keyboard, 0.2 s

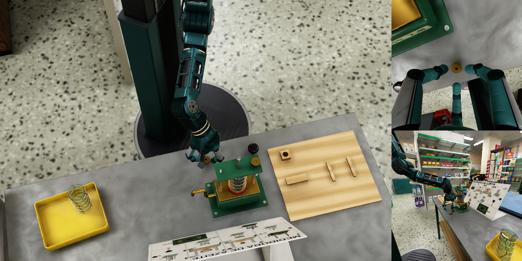R -28 1619 797, 0 100 0, -80 -1 60, 41, tips 0 -29 152, 25 14 152, -25 15 152. Base. Camera 1668, -3 88 48, 100 4 0

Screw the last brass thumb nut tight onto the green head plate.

> f18
